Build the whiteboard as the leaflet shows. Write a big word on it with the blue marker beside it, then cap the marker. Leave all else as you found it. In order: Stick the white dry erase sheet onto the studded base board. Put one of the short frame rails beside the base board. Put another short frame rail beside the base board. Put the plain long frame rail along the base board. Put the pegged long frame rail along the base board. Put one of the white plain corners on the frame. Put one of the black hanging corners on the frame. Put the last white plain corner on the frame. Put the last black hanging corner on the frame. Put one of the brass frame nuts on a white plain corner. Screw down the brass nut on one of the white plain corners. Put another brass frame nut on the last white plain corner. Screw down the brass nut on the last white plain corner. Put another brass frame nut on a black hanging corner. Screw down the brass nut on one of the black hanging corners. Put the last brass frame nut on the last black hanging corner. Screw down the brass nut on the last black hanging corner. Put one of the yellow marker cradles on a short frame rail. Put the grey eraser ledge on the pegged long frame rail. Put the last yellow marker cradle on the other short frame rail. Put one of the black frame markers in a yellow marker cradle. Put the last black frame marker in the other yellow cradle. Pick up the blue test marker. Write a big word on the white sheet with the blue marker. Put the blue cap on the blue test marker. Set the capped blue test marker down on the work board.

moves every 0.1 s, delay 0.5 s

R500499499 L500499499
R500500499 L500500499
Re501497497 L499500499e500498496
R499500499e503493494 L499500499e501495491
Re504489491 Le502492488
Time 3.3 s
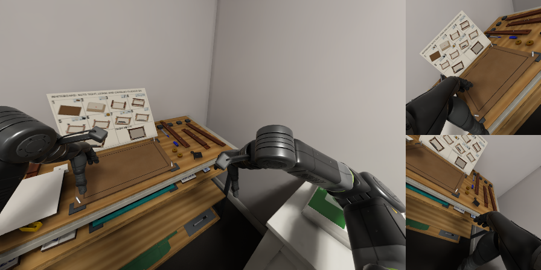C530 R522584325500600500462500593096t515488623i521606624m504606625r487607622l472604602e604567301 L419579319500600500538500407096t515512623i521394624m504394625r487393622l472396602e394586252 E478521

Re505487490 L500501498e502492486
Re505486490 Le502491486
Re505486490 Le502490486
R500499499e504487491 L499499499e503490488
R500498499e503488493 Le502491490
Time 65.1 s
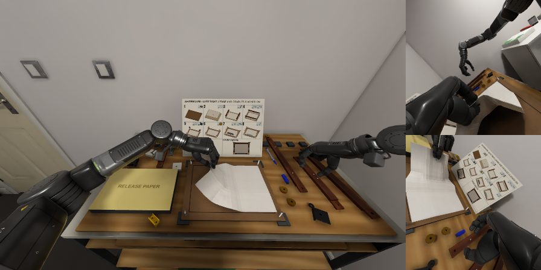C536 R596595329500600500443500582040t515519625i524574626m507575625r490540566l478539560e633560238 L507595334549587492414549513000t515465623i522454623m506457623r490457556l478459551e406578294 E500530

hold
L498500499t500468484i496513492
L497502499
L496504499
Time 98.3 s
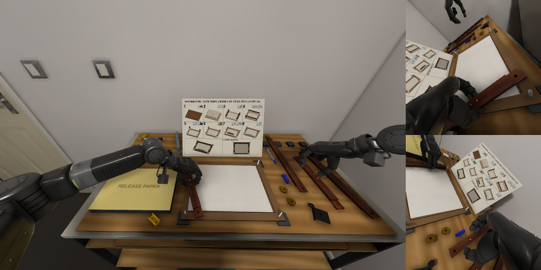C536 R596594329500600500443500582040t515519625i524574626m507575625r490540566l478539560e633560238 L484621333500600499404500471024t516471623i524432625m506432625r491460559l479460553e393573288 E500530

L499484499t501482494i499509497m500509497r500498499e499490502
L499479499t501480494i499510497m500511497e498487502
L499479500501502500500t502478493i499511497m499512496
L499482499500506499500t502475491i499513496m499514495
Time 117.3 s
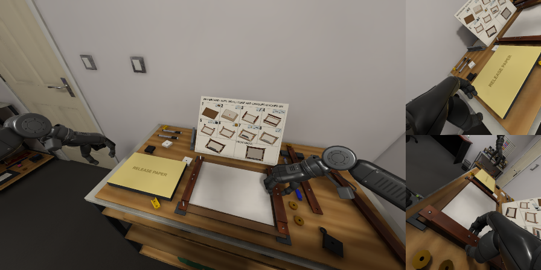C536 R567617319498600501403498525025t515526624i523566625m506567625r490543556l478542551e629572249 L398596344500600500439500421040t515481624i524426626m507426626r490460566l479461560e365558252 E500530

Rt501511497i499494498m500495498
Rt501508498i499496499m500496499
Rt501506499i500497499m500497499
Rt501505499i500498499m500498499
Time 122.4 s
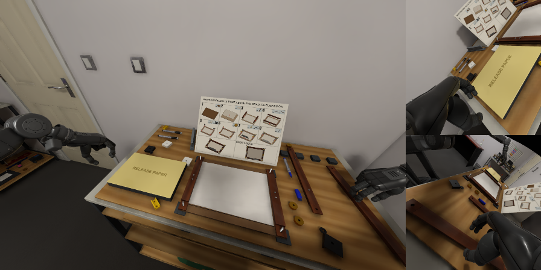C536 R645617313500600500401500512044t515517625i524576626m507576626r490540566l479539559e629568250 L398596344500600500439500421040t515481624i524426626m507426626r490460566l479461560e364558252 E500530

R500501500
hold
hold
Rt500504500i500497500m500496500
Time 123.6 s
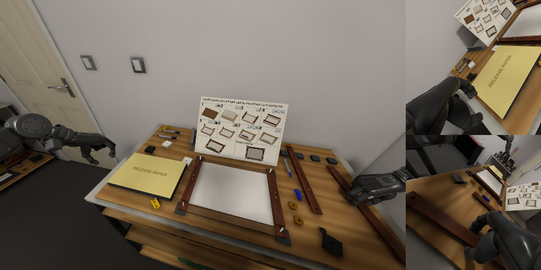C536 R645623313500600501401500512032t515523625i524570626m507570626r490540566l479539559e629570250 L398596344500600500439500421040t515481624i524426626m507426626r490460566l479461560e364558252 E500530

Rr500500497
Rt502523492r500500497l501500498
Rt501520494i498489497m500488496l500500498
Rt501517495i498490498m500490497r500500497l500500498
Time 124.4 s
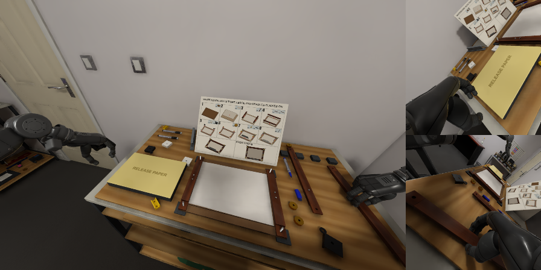C536 R645623313500600500401500512024t515528624i524567625m507567625r491540561l479540555e629570250 L398596344500600500439500421040t515481624i524426626m507426626r490460566l479461560e364558252 E500530

R499498499r499501499l500501499
Rl500501499
Rt501511497i500495498m499494498r499501499
Rt501513497i500494499m499493498r500502499
Rt501515496i499493498
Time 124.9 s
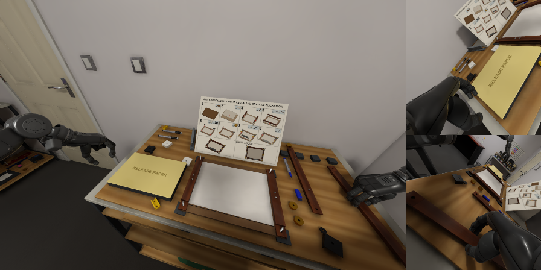C536 R645624313500600500401500512026t515526624i524567625m506567625r491541557l479541552e629570250 L398596344500600500439500421040t515481624i524426626m507426626r490460566l479461560e364558252 E500530

R499497499t502518495i499491498m500491497
R499493499
R499486499t501517496i499492498
R499479500t501516496m499492497
R495475501500502500500t501515496i499493498
R489472504500505500500t501514496m500493497
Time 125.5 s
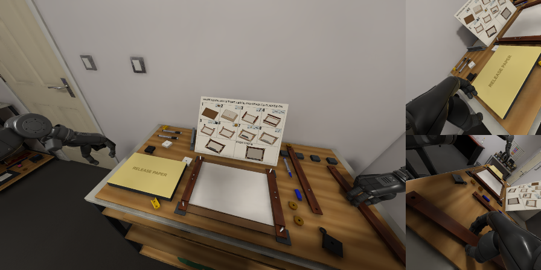C536 R645623313500600500401500512025t515526624i523567625m506567625r490543556l478542551e629570250 L398596344500600500439500421040t515481624i524426626m507426626r490460566l479461560e364558252 E500530

R480474508500509500500t501513497i499494499m500493498
R469479512500513500500m500494498
R461487514500517500500
R457493516501518501500t501512497
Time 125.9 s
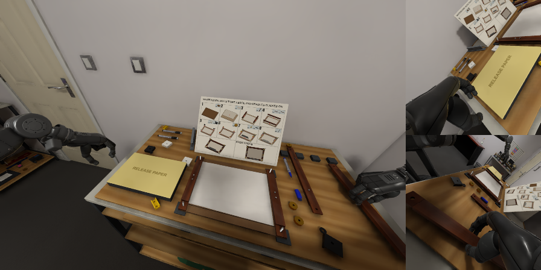C536 R645617313500600500401500512025t515527624i523567625m506567625r490543556l478542551e630568249 L398596344500600500439500421040t515481624i524426626m507426626r490460566l479461560e364558252 E500530

R456497517501519501500t501511497i500495498m500494498
R456499517501519501500t501510497m500495498
R456499517501519501500t501510498
R457499517500519500500t501512497i499494499m500494498
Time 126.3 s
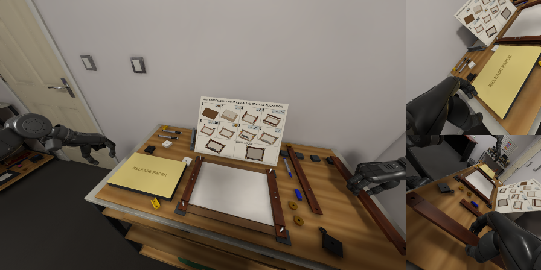C536 R635608317501600500404501527025t515526624i523567626m506567626r490543556l478542551e632565243 L398596344500600500439500421040t515481624i524426626m507426626r490460566l479461560e364558252 E500530

R456499518500519500500t502519495i499492498m499491497e499499505
R455499518501519500500t502521494i499490498m499490497e498503508
R456498518501520501500e497506511
R456499517501520501500t502519495i499491498
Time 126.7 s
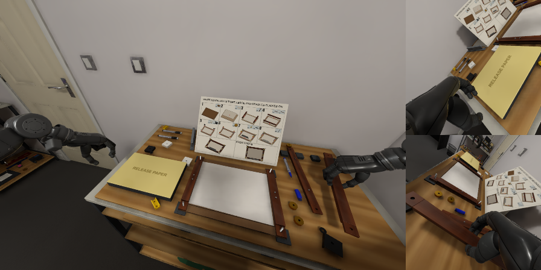C536 R619608323501600500413501549025t515526624i524567625m507567626r490543556l478542551e633563239 L398596344500600500439500421040t515481624i524426626m507426626r490460566l479461560e364558252 E500530

R457498517501519500500t501517496i499492498m500491497
R456499517501519500500t501514496i499493498m500493497
R456499517500519500500t501512497i499494498m500494497
R456499517500519500500t501509498i499496499m500495498
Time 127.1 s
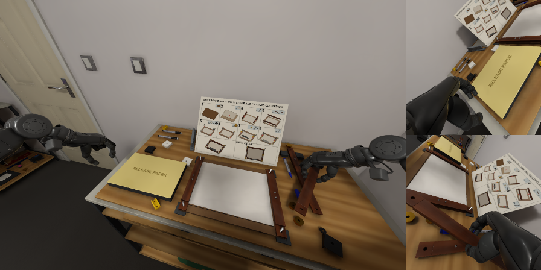C536 R601608331501600500429501570025t515527624i524567625m506567625r490543556l478542551e633564241 L398596344500600500439500421040t515481624i524426626m507426626r490460566l479461560e364558252 E500530

R457499517501520500500t501508498m500496499
R457498518501520500500t501511497i499495499m500495498
R457498517500519500500t501512497m499494498
R457498517500519500500t501513497i499494499
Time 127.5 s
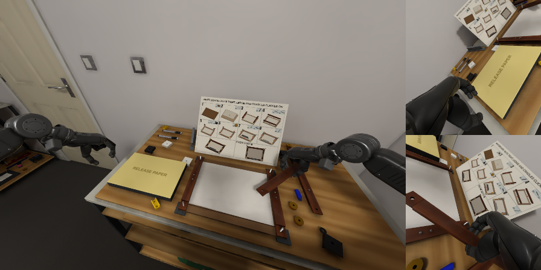C536 R581608339501600500454500589025t515526624i524567625m507567626r490543556l478542551e628570252 L398596344500600500439500421040t515481624i524426626m507426626r490460566l479461560e365558252 E500530

R457499516501519500500t501515496i499493498m499492497e462509541
R457501516501519500500t501516496i499492498e459507539
R460503516500518500500t501515496e458506535
R463508514500516500500
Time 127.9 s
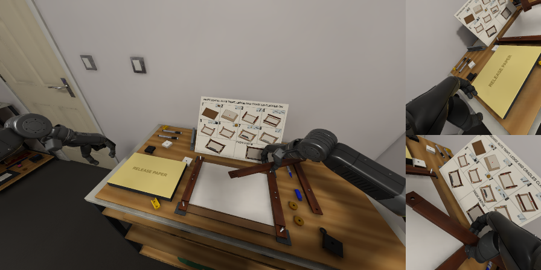C536 R565608346501600500477500597026t515526624i523567625m507567626r490543556l478542551e621576264 L398596344500600500439500421040t515481624i524426626m507426626r490460566l479461560e365558252 E500530

R473510510501512500500
R484511505501508500500
R493509502
R498506500500501500500
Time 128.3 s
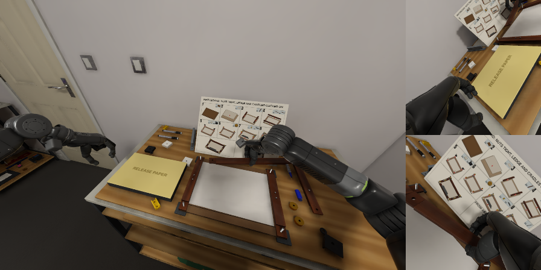C536 R547608353501600500504500600025t515526624i523567625m506567625r490543556l478542551e606580281 L398597344500600500439500421040t515481624i524426626m507426626r490460566l479461560e365558251 E500530

hold
R501500499
hold
L501499499
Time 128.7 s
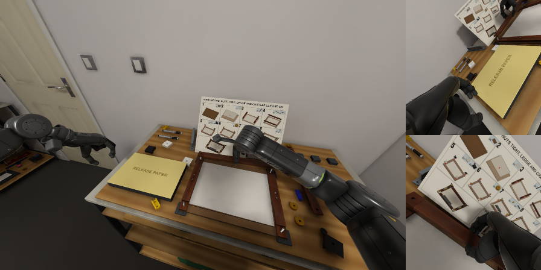C536 R535612358501600500522500597025t515526624i523567625m506567625r490543556l478542551e593583290 L398597344500600500439500421040t515481624i524426626m507426626r490460566l479461560e365558251 E500530

hold
hold
hold
R502499499
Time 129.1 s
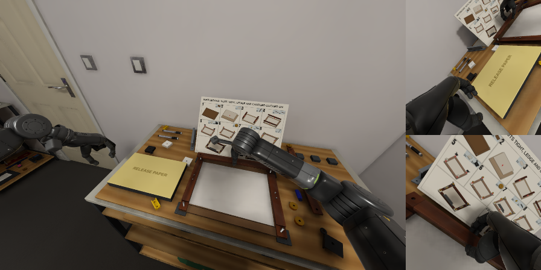C536 R534614358501600500523500597025t515526624i523567625m506567625r490543556l478542551e592584290 L398597344500600500439500421040t515481624i524426626m507426626r490460566l479461560e365558251 E500530

R503499499
hold
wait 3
R501499499501500500500
R501500499502500501500
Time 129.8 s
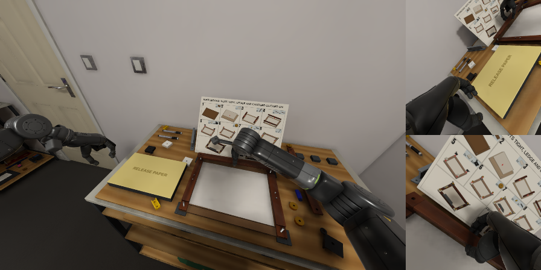C536 R535614358501600500523500597025t515526624i523567625m506567625r490543556l478542551e592584290 L398597344500600500439500421040t515481624i524426626m507426626r490460566l479461560e365558251 E500530

R502501498503500501500
R502502498503500501500
R502503499
R501505499501500501500t500515496m500493498
R501505499
R501505499
R501506499
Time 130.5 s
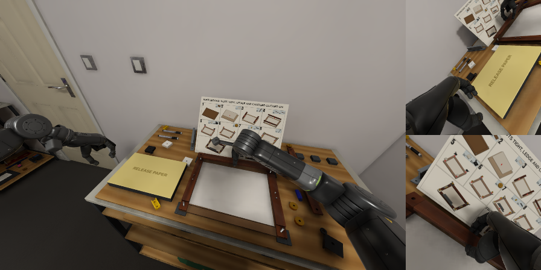C536 R535615358500600503523497597025t515526624i523567625m506567625r490543556l478542551e594585288 L398597344500600500439500421040t515481624i524426626m507426626r490460566l479461560e365558251 E500530

R501506499
hold
hold
Rt501516496
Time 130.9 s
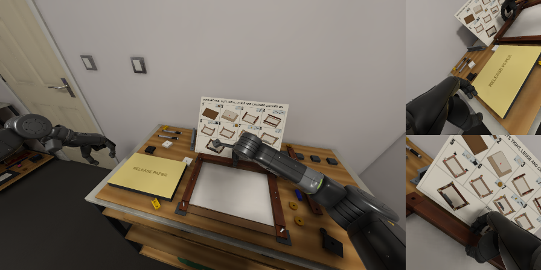C536 R535616358499600505523496597025t514527624i523567625m506567625r490543556l478542551e594586288 L398597344500600500439500421040t515481624i524426626m507426626r490460566l479461560e365558252 E500530

hold
R501504499
R501503499
R501502499
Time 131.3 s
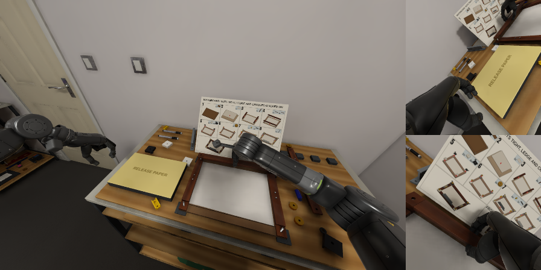C536 R535616359499600505523496597025t514527624i523567625m506566625r490543556l478542551e594586288 L398597344500600500439500421040t515481624i524426626m507426626r490460566l479461560e365558252 E500530

R501500499500499500500
R500498498
R500496498
R500495498
R501495499500499500500t501515497
R501496499t501514497
Rt501513497i500493498m500493498
Rt501511497i500494498m500494498
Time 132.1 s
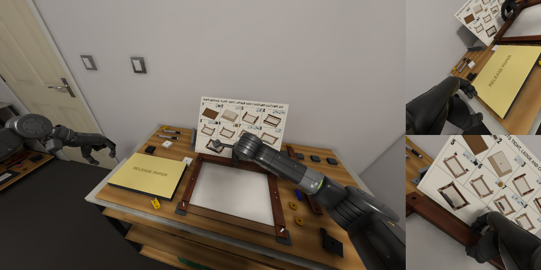C536 R535616358499600505523496597025t514527624i523567625m506567626r490543556l478542551e594586288 L398597344500600500439500421040t515481624i524426626m507426626r490460566l479461560e365558251 E500530

Rt501509498i500495499m500495499
Rt501508498i499496499m500496499
hold
R500499499500501500500
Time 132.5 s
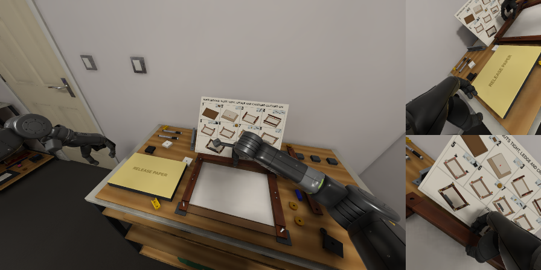C536 R535615358499600505522496597025t514526624i523567625m506567626r490543556l478542551e594585288 L398597344500600500439500421040t515481624i524426626m507426626r490460566l479461560e365558251 E500530

R500499499500502500500t502509498
R500498500501503499500t502510498m499495498
Rt502511498i500495499
hold
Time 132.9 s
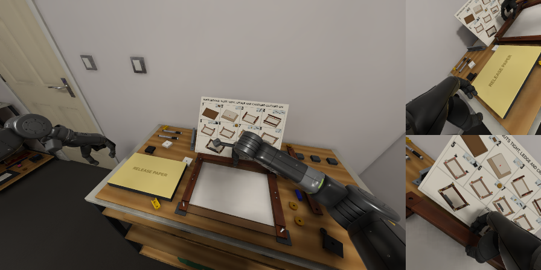C536 R535615358499600504522496598026t514526624i524567625m507567626r490543556l478542551e594585288 L398597344500600500439500421040t515481624i524426626m507426626r490460566l479461560e365558251 E500530

Rt501512497m500495498
Rt501511497
Rt501510498
hold
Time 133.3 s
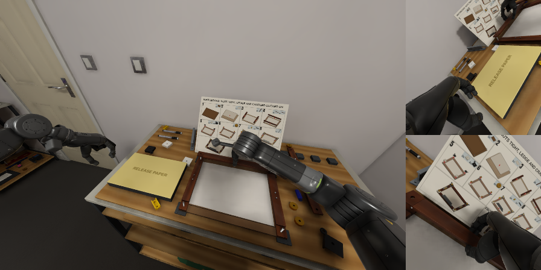C536 R535615358500600505525495597026t514526624i523567625m506567626r490543556l478542551e593585288 L398597344500600500439500421040t515481624i524426626m507426626r490460566l479461560e365558251 E500530

hold
hold
R501499499501499500500
R501499499501498501500
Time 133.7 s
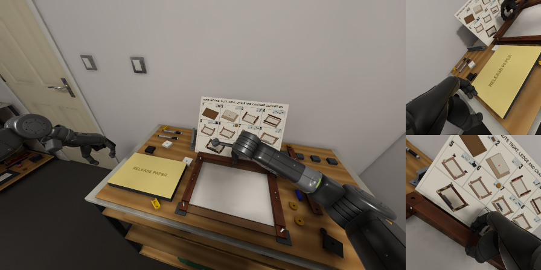C536 R535615358500600505525495597026t515526624i524567625m506567626r490543556l478542551e593585288 L398597344500600500439500421040t515481624i524426626m507426626r490460566l479461560e365558251 E500530

Rt501510498m500496499
Rt501509498
hold
Ri499496499
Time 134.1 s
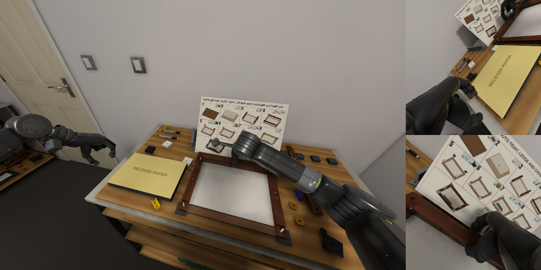C536 R535615358500600505525495597026t515526625i524567625m506567625r490543556l478542551e593585288 L398597344500600500439500421040t515481624i524426626m507426626r490460566l479461560e365558251 E500530

hold
Rt501508498
R501499499
R501500499499500500500
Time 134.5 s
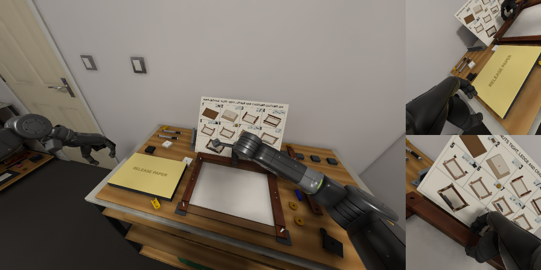C536 R535615358499600506523494597026t515526625i524567625m507567626r490543556l478542551e594586288 L398597344500600500439500421040t515481624i524426626m507426626r490460566l479461560e365558251 E500530

R501502499t501511498i499495499
R501503500499501500500t501513497i499494498m500495498
R501504500m499494498
R501505499t501512497
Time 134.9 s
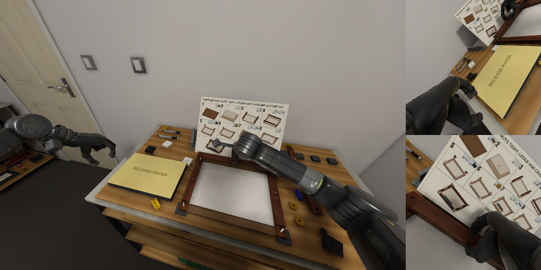C536 R535615358499600506523494597026t515526624i523567625m507567626r490543556l478542551e594586288 L398597344500600500439500421040t515481624i524426626m507426626r490460566l479461560e365558251 E500530

R501504499
R501503499t502514497i500493499
hold
Rt502515496i499493498m500493497
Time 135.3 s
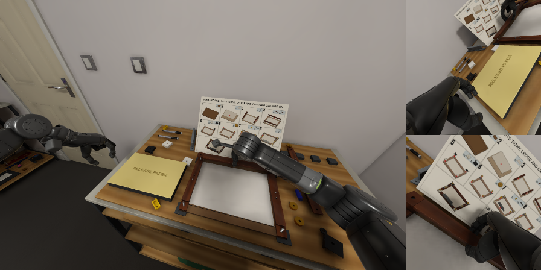C536 R535616358500600504524496597025t515526624i523567625m507567626r490543556l478542551e594586288 L398597344500600500439500421040t515481624i524426626m507426626r490460566l479461560e365558251 E500530

Rt501513497m500494498
Rt501510497i499494498m500495498
Rt501509498i500495499m500496499
R501498499t501510498
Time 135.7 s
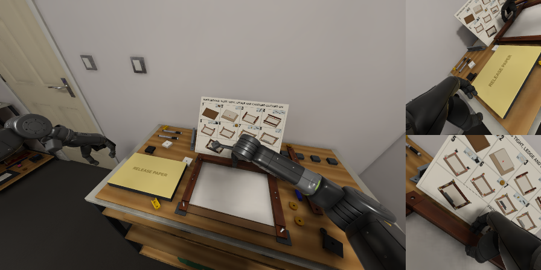C536 R535618358500600504524496597025t515526624i524567625m506567626r490543556l478542551e593587288 L398597344500600500439500421040t515481624i524426626m507426626r490460566l479461560e365558251 E500530

Rt502514496i499494498m500494498
R501496499t502515496i499493498
R502495499499499500500t502514497
R502494499499499501500t502515496i499492498m500493497
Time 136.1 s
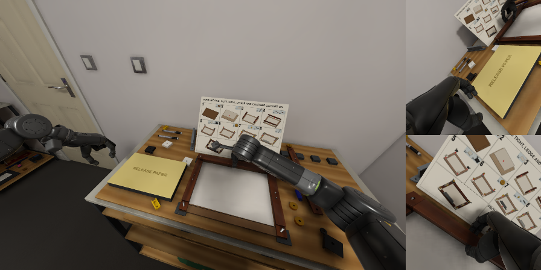C536 R535618358500600504524496597026t514526624i523567625m506567625r490543556l478542551e593587288 L398597344500600500439500421040t515481624i524426626m507426626r490460566l479461560e365558251 E500530

R502494499m499492497e503494501
R502494499500499501500
R502494499499499501500m499493498
R502496499
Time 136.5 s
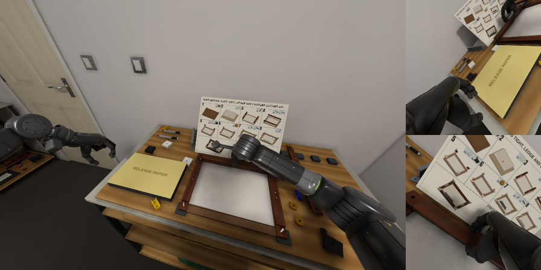C536 R535617358500600504523496597025t515527624i523567625m507567626r490543556l478542551e594587288 L398597344500600500439500421040t515481624i524426626m507426626r490460566l479461560e365558251 E500530

R502496499500500501500
hold
hold
hold
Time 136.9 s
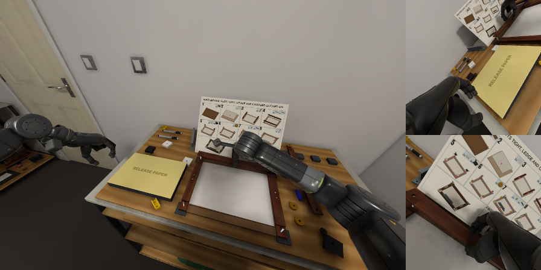C536 R535616358498600503522497597025t515526624i523567625m506567625r490543556l478542551e595585288 L398597344500600500439500421040t515481624i524426626m507426626r490460566l479461560e365558251 E500530

Rt500514496
R501500499500500499500
R501501499500500498500
R501501500500500497500
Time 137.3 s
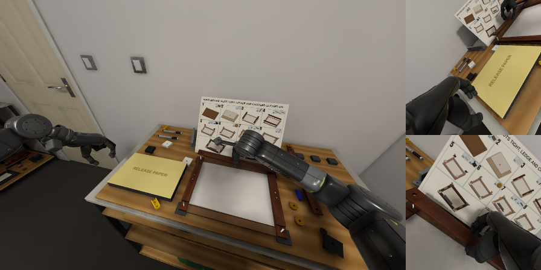C536 R535615358497600503522498598025t515527624i523567625m506567626r490543556l478542551e595584288 L398597344500600500439500421040t515481624i524426626m507426626r490460566l479461560e365558251 E500530

R501501500500500497500
R500502499501500497500
R500502499501500497500t500516496
R500503499500500497500
R500503500500500497500
R500503499500500497500
